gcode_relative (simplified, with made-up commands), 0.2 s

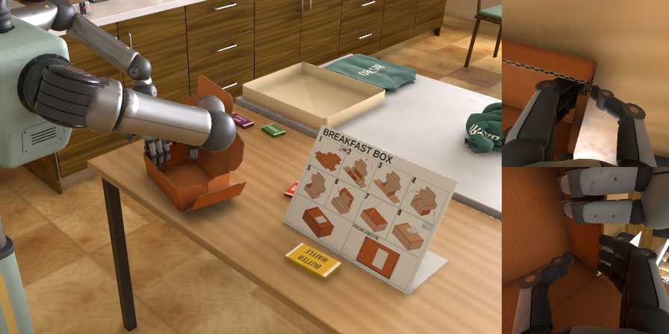R 597 99 82, 21 65 -73, 12 73 68, 34, tips 0 -26 145, 23 28 147, 0 26 147, -23 24 146. L 517 146 38, -2 -18 -98, 11 98 -18, 3, tips 0 13 142, 23 -5 147, 0 -8 146, -23 -12 145. Base. Camera -434 -1274 1011, 60 62 -51, 72 -70 0

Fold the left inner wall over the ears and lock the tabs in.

T1 G91 G1 X0.0 Y0.0 Z0.0 A0.0 B0.0 C0.0 S18.7
T1 M100 (index) 0.0 -1.6 -1.2
T1 M100 (middle) 0.0 -1.2 -0.1
T2 G91 G1 X-0.3 Y0.5 Z0.0 A0.5 B0.0 C-0.3 S0.0
